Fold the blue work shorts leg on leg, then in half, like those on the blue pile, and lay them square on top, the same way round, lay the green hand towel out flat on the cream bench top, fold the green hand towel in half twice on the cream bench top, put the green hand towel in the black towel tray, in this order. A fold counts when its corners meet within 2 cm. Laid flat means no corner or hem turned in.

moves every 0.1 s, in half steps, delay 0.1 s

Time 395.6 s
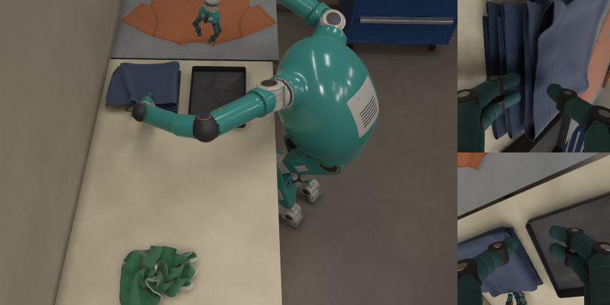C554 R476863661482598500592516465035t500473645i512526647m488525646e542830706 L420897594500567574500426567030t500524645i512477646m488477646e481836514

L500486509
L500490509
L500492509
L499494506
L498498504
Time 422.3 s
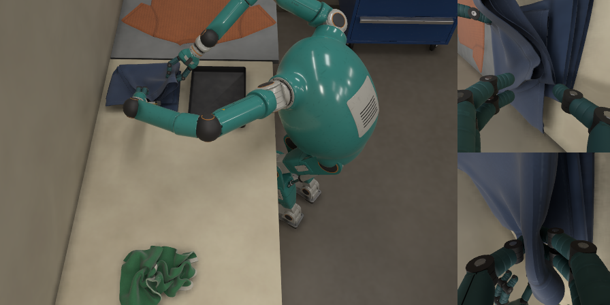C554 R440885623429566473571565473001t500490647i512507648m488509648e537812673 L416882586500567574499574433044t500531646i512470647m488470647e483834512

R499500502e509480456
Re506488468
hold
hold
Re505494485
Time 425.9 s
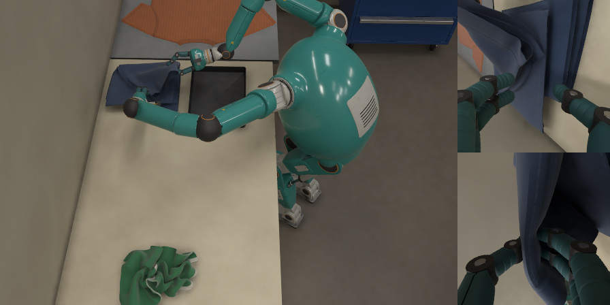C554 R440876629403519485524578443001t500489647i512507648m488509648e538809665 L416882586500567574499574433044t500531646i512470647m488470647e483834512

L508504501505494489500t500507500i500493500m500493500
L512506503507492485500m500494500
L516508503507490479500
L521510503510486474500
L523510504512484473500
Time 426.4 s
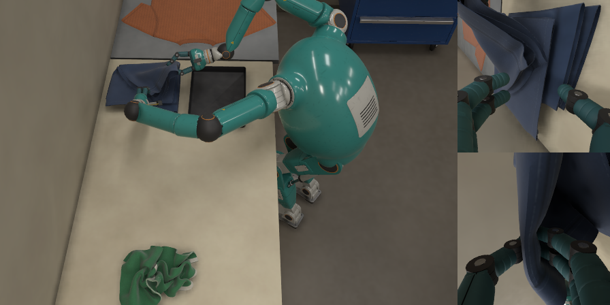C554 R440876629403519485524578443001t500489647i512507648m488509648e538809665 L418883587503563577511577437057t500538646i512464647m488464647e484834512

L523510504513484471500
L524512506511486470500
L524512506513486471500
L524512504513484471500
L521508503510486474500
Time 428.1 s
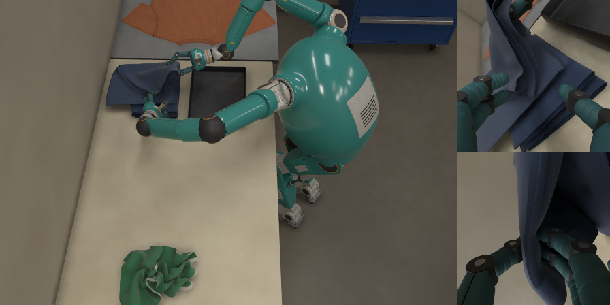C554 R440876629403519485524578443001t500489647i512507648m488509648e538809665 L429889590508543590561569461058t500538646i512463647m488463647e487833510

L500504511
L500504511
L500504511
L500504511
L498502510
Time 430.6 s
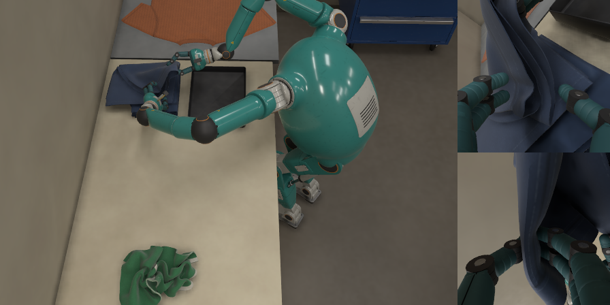C554 R440876629403519485524578443001t500489647i512507648m488509648e538809665 L428892606508543590561569461058t500538646i512463647m488463647e480839514

L499500508
hold
hold
Lt500497500i500503500m500503500
Lt500495500i500505500m500505500
L500500500t500495500
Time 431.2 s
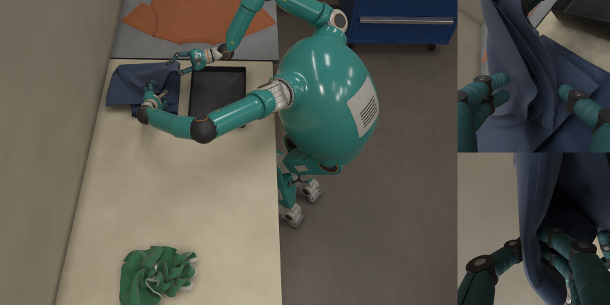C554 R440876629403519485524578443001t500489647i512507648m488509648e538809665 L427892607508543590561569461056t500537646i512464647m488464647e479840515

Lt500495500i500505500m500505500
Lt500495500i500505500m500505500
Lt500494500i500505500m500505500
Lt500494500i500505500m500505500
Lt500494500i500505500m500505500
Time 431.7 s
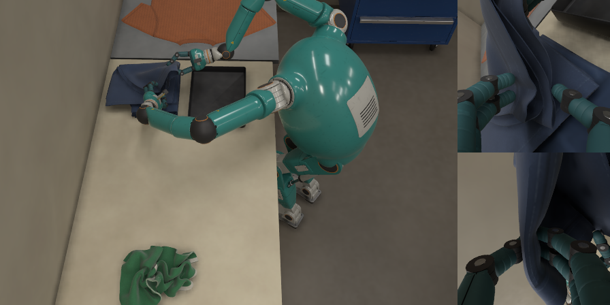C554 R440876629403519485524578443001t500489647i512507648m488509648e538809665 L427892607508543590561569461041t500529646i512471647m488471647e479840515

Lt500494500i500505500m500505500
Lt500494500i500505500m500505500
Lt500494500i500505500m500505500
Lt500494500i500505500m500505500
Lt500494500i500505500m500505500
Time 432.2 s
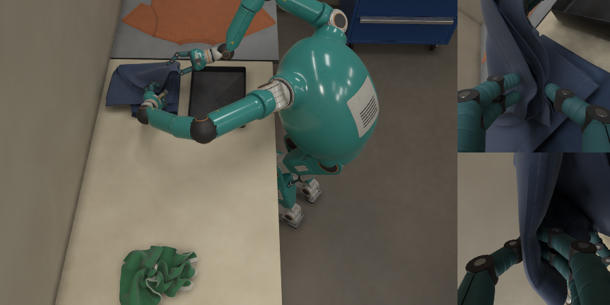C554 R440876629403519485524578443001t500489647i512507648m488509648e538809665 L427892607508543590561569461027t500522646i512477647m488478647e479840515

Lt500494500i500505500m500505500
Lt500494500i500505500m500505500
Lt500494500i500505500m500505500
Lt500494500i500506500m500505500
Lt500494500i500506500m500505500
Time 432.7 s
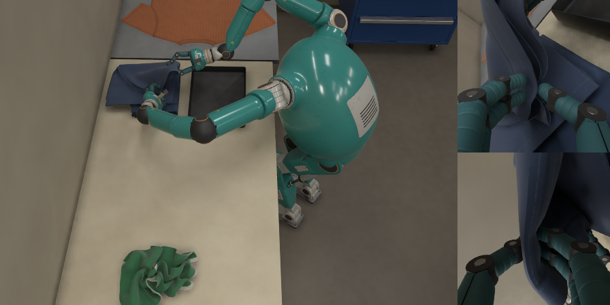C554 R440876629403519485524578443001t500489647i512507648m488509648e538809665 L427892607508543590561569461010t500512646i512485647m488485647e479840515

Lt500494500i500506500m500505500
Lt500494500i500506500m500506500
Lt500494500i500506500m500506500
Lt500494499i500506499m500506499
Li500507499m500508499
Lt500497498i500508499m500508499
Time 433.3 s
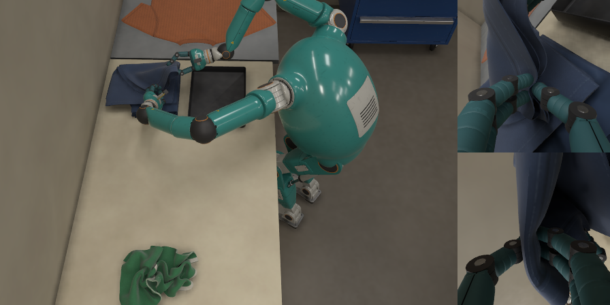C554 R440876629403519485524578443001t500489647i512507648m488509648e538809665 L427892607508543590561569461000t500507647i512492648m488490648e479840515

Lm500504498
Lt500491497i500505498m500506497
Lt500487495i500507496m500508496
Lt500484493i500508495m500510495
hold
hold
Lm500511496
L498498499
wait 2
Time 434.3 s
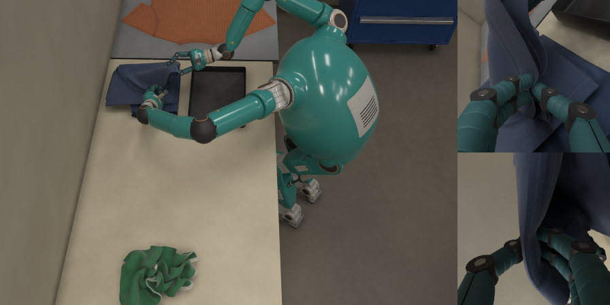C554 R440876629403519485524578443001t500489647i512507648m488509648e538809665 L427892607508543590561569461000t500506647i512493648m488491648e479840515

L499500502
L499498502
hold
L498498499
hold
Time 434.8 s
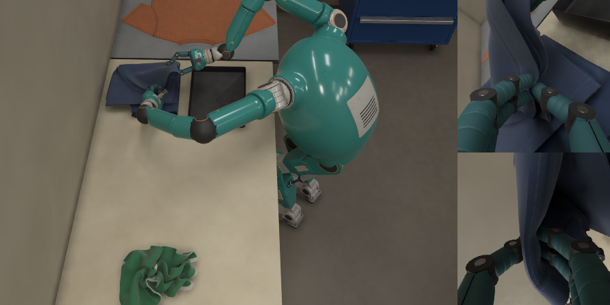C554 R440876629403519485524578443001t500489647i512507648m488509648e538809665 L427892607508543590561569461000t500506647i512493648m488491648e479840515

hold
hold
L499498502
hold
L498498499499500502500
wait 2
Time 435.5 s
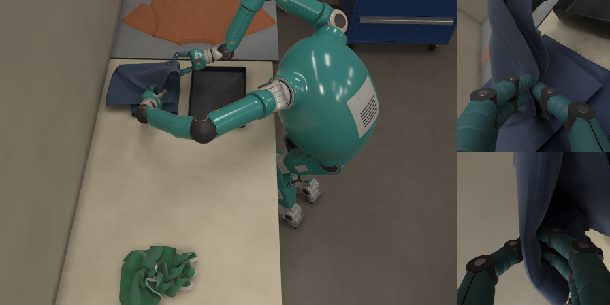C554 R440876629403519485524578443001t500489647i512507648m488509648e538809665 L426891607508543590560570461000t500506647i512493648m488491648e479840515

hold
L497498501
hold
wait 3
L498496499499502502500
Re497506512 L494492499498504505500
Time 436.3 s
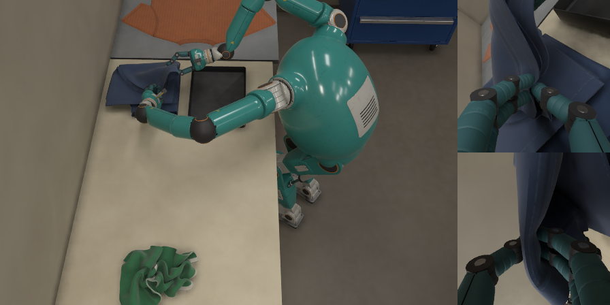C554 R440876629403519485524578443001t500489647i512507648m488509648e538809665 L426891607508544590560570461000t500506647i512493648m488491648e479840515

Re496508518 L490484502494506508500
Re497506516 L489480504491508511500
R500500500500502500500e498506514 L488476503489508515500
Re498508514 L483474503490510517500
L482472505490510517500
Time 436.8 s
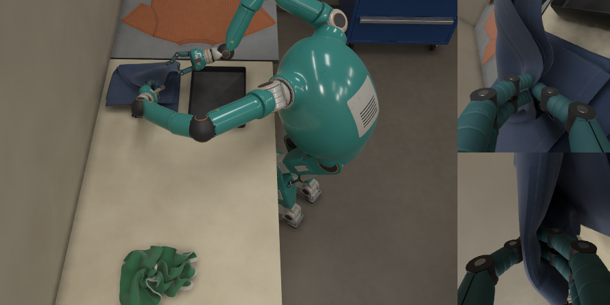C554 R440876629403519486524578443001t500489647i512507648m488509648e537811669 L423887608508550586551572453000t500506647i512493648m488491648e478839516

Re498506514 L484470506488510517500
Re497508521 L486470507488510517500
Re496510518 L485470509488510517500
Re498510519 L485470509488510517500
R500498500498500499500 L486470511489510519500
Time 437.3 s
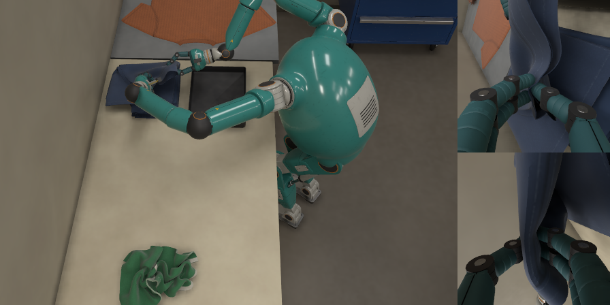C554 R440876629403519486524578443001t500489647i512507648m488509648e536813673 L419879609508561579534573441000t500506647i512493648m488491648e475840520

R501496503496500500500e500508520 L487470514489508519500
R501496503e499512526 L488470517489508519500
R502498505496500500500e499512526 L488470521489508519500
R501494507e501508522 L487468523489508519500
R501494507497500501500e501508522 L491466525489508519500
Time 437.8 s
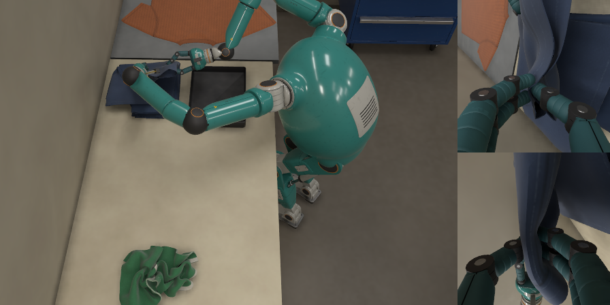C554 R441875630403519486524577440001t500489647i512507648m488509648e536816678 L415871613502570572516571431000t500506647i512493647m488491648e472839525

R501492507496500500500e501512527 L494466528490508517500
R501486513489500500500e505514542 L495462535484504510500
R499484522483500499500 L497460540480502504500
R499480526482500501500 L499460541480500500500
R501480522484498502500 L499468537483500499500
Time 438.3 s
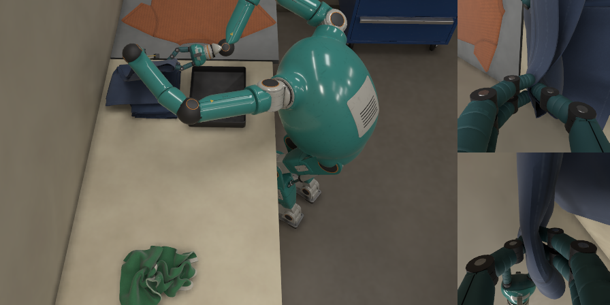C554 R441872633403518485524571434001t500490647i512507648m488509648e537818688 L413861621497579562504562421000t500506647i512494647m488491648e466837536

R501484518489498500500 L499476530488500501500
R501488513494500499500 L499484522493500501500
R501492507 L500490511496500500500
L501496503
hold
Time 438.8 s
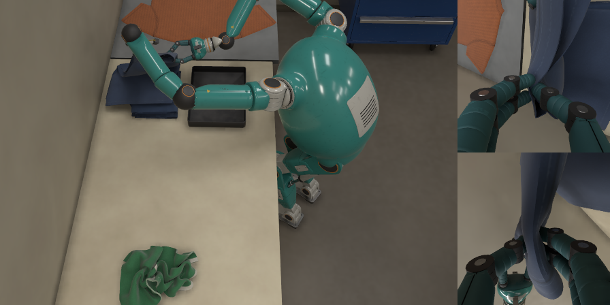C554 R441869638403517483524565428001t500490647i512507648m488509648e540819694 L413855628498585553504553415000t500506647i512494647m488491648e463834548

hold
hold
hold
R499506502 L499506502
R500512504503498499500 L500512504
R500518509506496496500 L499520506502500501500
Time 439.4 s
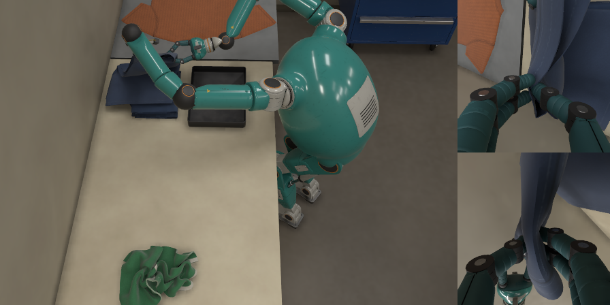C554 R441870638403517482524565428001t500490647i512507648m488509648e540819694 L413856628497585553504553415000t500506647i512494647m488491648e463835548

R500520511507494494500 L499524506
R500522509510494493500 L498528504504500500500
R499522506510494493500 L500530500504500500500
R500520500511494494500 L499528493506500501500
R500518496513496495500 L499526488509500500500
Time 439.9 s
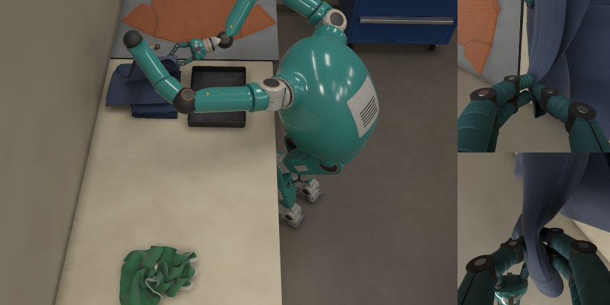C554 R440875640405523479532569435001t500490647i512507648m488509648e540820695 L413863629497583556504556417000t500506647i512494647m488491648e463837546

R500514489513496495500 L499526482509500500500
R501512487512496492500 L501524478509500500500
R500512489512496492500 L500522476509500500500
R501510487511496494500 L501522474508500501500
R501510487513496495500 L501522474508500501500
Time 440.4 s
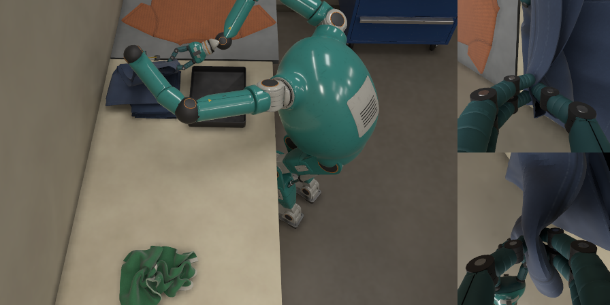C554 R441880637408531478538575446001t500490647i512507648m488509648e539817690 L413870624497578562504562422000t500506647i512494647m488491648e465840537

R500512485514496493500 L498522475509500500500
R500512485514496493500e497492477 L499522478507500499500
R500512489511496494500e497496483 L500522480506500501500e512496479
R500510491511496494500e497494481 L498520484506500501500
R500508491513498495500e497492477 L498518486506500501500
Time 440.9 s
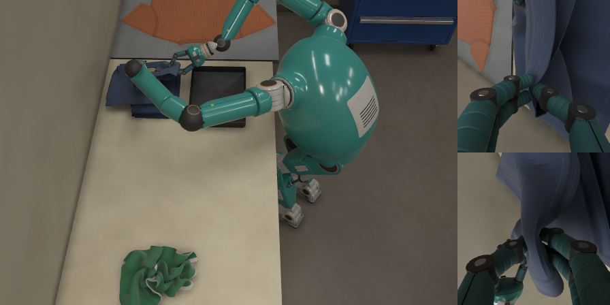C554 R441883633410539479544578456001t500490647i512507648m488509648e538814684 L413876618496574568504568427000t500506647i512494647m488491648e469841529

R500512489514498493500e497492472 L499522487504500500500
R500510491514498493500e499490473 L499520487504500500500
R500510491513498495500e499492473 L499520487504500500500
R500510489513498495500e498492471 L499520487504500500500
R500510489514498493500e499492469 L499520487504500500500
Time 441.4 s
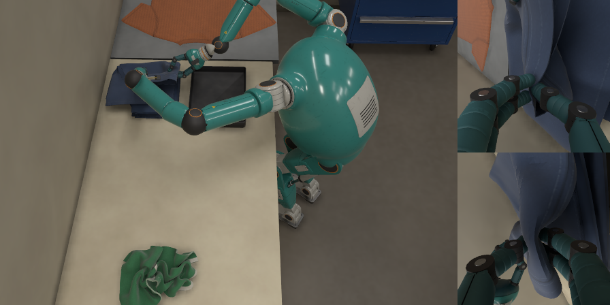C554 R441886631413546483549581468001t500490647i512507648m488509648e537812677 L412881614497570571504571430000t500506647i512494647m488491648e471842525

R500510491513498495500 L500522485504500500500
R500512489513498495500 L500522485506500501500
R499510488513498495500e499494462 L499522487
R499512487514498493500e498498466 L500522485502500501500
R501514487514498493500e499498462 L500524485
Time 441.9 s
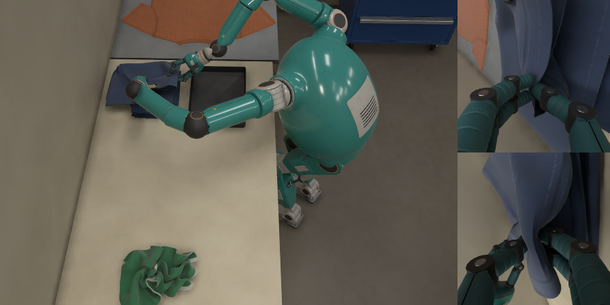C554 R441889627416553487554581479001t500490647i512507648m488509648e537811667 L412887611497567574503574433000t500506647i512494647m488491648e473842522

R499510487511498494500e501498463 L499522487
R501510487509500495500e501500470 L501518487
R500506491508500497500e499502478 L500514491
R501506494505500498500e499502487 L500510496
Re498502495 L499506497
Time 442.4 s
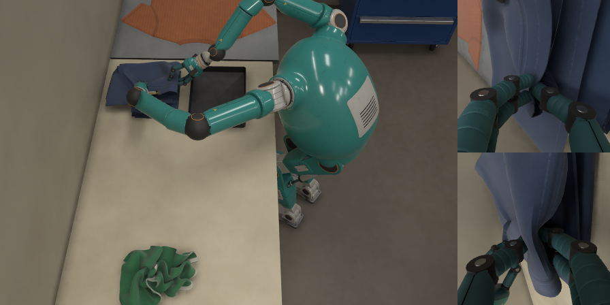C554 R441892625418557492558581487001t500490647i512507648m488509648e537811659 L412892607496567574503574433000t500506647i512494647m488491648e474843520

hold
R500500500
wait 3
L500500500
R499500497501500498500 L501502498
R500502496503500499500e498504499 L500502496
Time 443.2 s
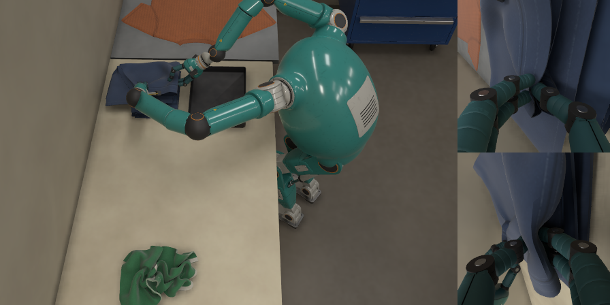C554 R441892624419558492558580488001t500490647i512507648m488509648e537811658 L412892607496567574503574433000t500506647i512494647m488491648e474843520

R501502494504498500500e496508505 L499504493
R499504493504498500500e496508500 L497506492
R500504491504500500500e496506494 L497506492
R500504489504500500500e496506489 L498504490
R500504489504500500500e498506490 L498506490
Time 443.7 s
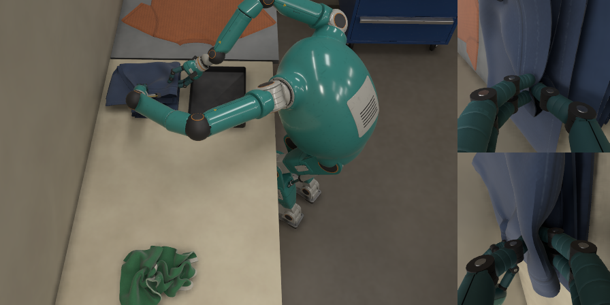C554 R441893622419559494559580491001t500490647i512507648m488509648e536812658 L412894605496567574503574433000t500506647i512494647m488491648e474843520

R500504489506500501500e498506490 L498506490
R500502491504500500500e497506492 L498506490
R500502491504500500500e497506497 L496504489
R501504492504500500500e495508496 L498506490
R501504492504500500500e496508498 L500504491
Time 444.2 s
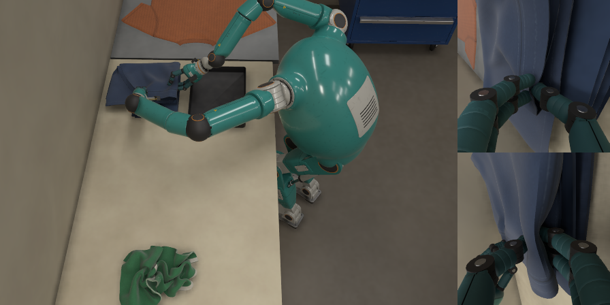C554 R441894620419559497559581495001t500490647i512507648m488509648e535814656 L411895603496567574503574433000t500506647i512494647m488491648e475843519

R501504492e497508503 L499504493
R500502496503500499500e496506505
Re498502504
hold
hold
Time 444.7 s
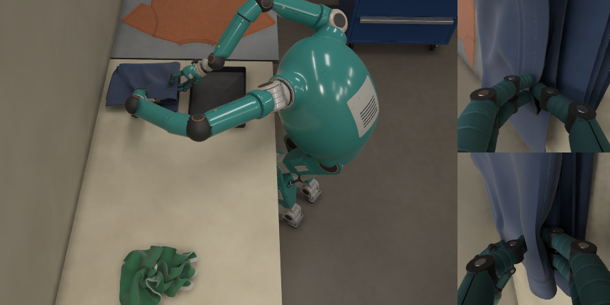C554 R441895618419559498559580497001t500490647i512507648m488509648e534815656 L411896601496567574503574433000t500506647i512494647m488491648e475843519

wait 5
Rt500508497i500494498m500495498
Rt500500498i500502499m500502499
Rt500491499i500511499m500510499e497504512
Rt500487499i500514499m500513499
Rt500487499i500514499m500513499
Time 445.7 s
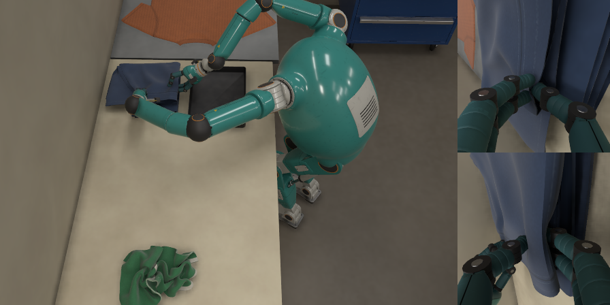C554 R441895618419559498559581497005t500488646i512509647m488511647e534816657 L411896601496567574503574433000t500506647i512494647m488491648e475843519

Rt500493499i500508499m500507499
Rm500503500
Ri500501500
R498498499
Re499504508
R498496499m500499500
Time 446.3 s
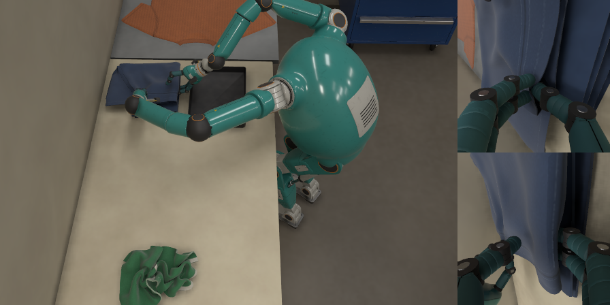C554 R441895618419559498559581497029t500477645i512522646m488523647e534816657 L411896601496567574503574433000t500506647i512494647m488491648e475843519

R497496501e497506516
R497494501e496508518
Re496508514
R498498499
R498496499e497506512
